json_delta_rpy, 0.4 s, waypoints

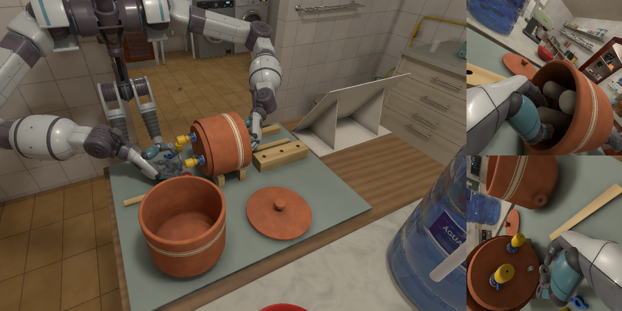R 683 88 69, -12 99 -12, 71 0 -70, 11, tips 24 35 133, 26 79 136, 8 55 81. L 704 264 86, -5 -93 -37, -99 0 14, 41, tips 22 -28 153, 30 -88 154, 6 -90 154. Base. Camera 1372 -52 656, -68 35 -64, 44 90 2

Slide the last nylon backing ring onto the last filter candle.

{"right": {"position": {"x": -0.1, "y": 0.0, "z": 0.1}, "grip": 0.00, "thumb": {"thumb_x": 1.0, "thumb_y": 2.0, "thumb_z": -1.0}, "index": {"index_x": 1.2, "index_y": -4.7, "index_z": -2.4}, "middle": {"middle_x": 0.0, "middle_y": 0.0, "middle_z": -0.1}}, "left": {"position": {"x": -0.5, "y": -10.1, "z": 0.4}, "rotation": {"roll": -0.1, "pitch": -0.1, "yaw": 0.0}, "grip": 0.22, "thumb": {"thumb_x": 3.8, "thumb_y": -27.8, "thumb_z": -7.9}, "index": {"index_x": -0.6, "index_y": 17.8, "index_z": -4.8}, "middle": {"middle_x": 0.1, "middle_y": 9.7, "middle_z": -2.9}}, "base": {"forward": -0.2, "left": 0.0, "turn_left": 0.0}}
